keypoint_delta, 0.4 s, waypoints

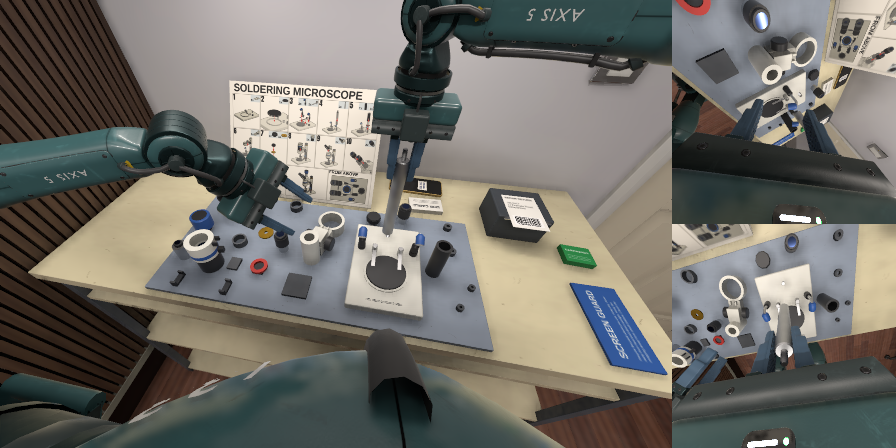R 108 247 361, -1 100 1, 98 1 -18, 22. L -73 319 335, 56 79 25, 47 -56 68, 56. Base. Head 10 46. Camera 1343, 0 72 70, 100 0 0

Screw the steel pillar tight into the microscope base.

R504498515523501497481500505 L499500500475518509450512526 B500500500 E499500
